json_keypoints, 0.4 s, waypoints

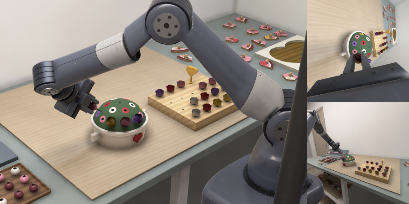R 549 207 157, 19 -70 -69, 8 -69 72, 21. Base. Camera -461 935 881, 63 -60 -50, -68 -74 3
{"arm": {"points": [526.1, 291.6, 239.4, 547.0, 221.5, 142.0, 550.3, 193.3, 171.7]}, "base": [0.0, 0.0, 0.000]}

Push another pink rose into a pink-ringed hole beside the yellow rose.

{"arm": {"points": [529.0, 309.7, 211.7, 549.6, 229.3, 123.2, 550.7, 206.9, 151.0]}, "base": [-0.1, -0.1, 0.000]}
